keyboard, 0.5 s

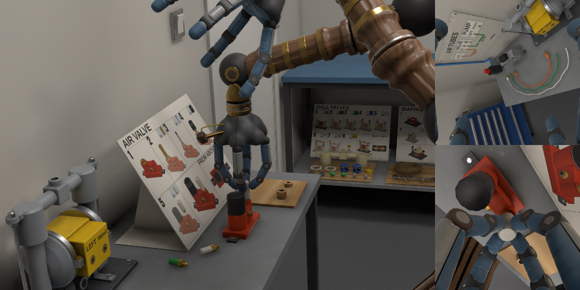R 23 600 1459, 0 100 0, 20 0 98, 20, tips 0 -20 178, 20 0 179, 0 20 178, -20 0 178. L -39 199 1127, -75 61 -24, 3 40 92, 195, tips 0 110 179, 110 0 179, 0 -110 179, -110 0 179. Camera 705, -2 32 95, 100 7 0

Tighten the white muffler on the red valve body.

R> f1 e52 x15
